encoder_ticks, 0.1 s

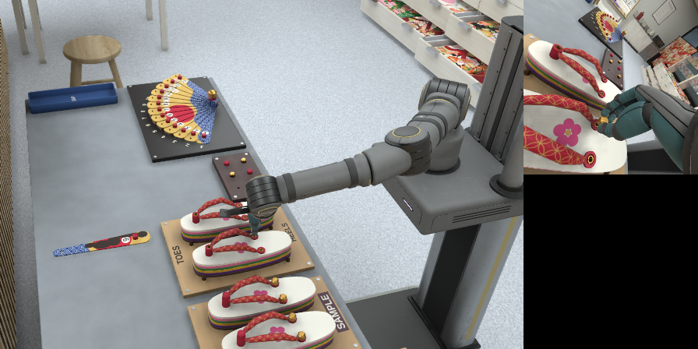R joints -49 86 -74 57 41 89 107, 541 66 73, -1 -2 -100, -33 -94 2, 10, tips 12 29 105, 21 51 105, 6 51 106. Torso joints 590. Base. Camera 884 1031 984, -28 -75 -60, -95 31 5
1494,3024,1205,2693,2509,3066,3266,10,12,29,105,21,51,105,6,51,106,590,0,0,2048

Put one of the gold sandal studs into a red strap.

1498,3030,1210,2690,2515,3058,3271,0,13,34,103,20,49,104,6,49,105,590,0,0,2048
